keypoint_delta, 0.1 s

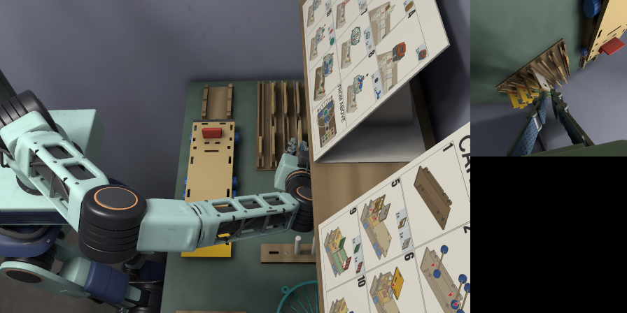R 84 920 661, 5 50 86, -94 -27 22, 13. Base. Camera 1024, -6 82 57, 100 7 0

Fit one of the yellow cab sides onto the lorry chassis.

R545517488501465519497475511 B500500500
